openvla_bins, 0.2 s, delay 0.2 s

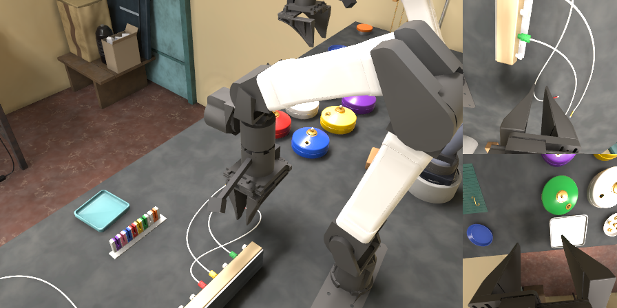R 240 -321 1149, 5 81 58, -57 50 -65, 75. L 22 114 752, 4 77 64, -78 -37 50, 19. Camera 625, 0 -76 -65

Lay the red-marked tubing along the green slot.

128 128 128 128 128 128 255 125 127 129 129 136 136 65
